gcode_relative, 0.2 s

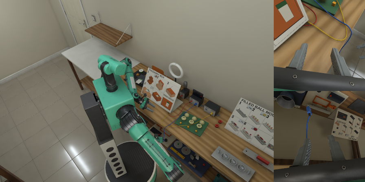R 310 -131 756, 44 49 -75, -81 58 -10, 36. L 374 80 906, 59 -57 -57, -70 -72 0, 49. Base. Camera -69 -954 2247, 21 69 -69, 91 -40 -12

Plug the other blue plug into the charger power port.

T1 G91 G1 X0.4 Y2.5 Z-30.9 A0.9 B3.1 C-15.8 S35.8
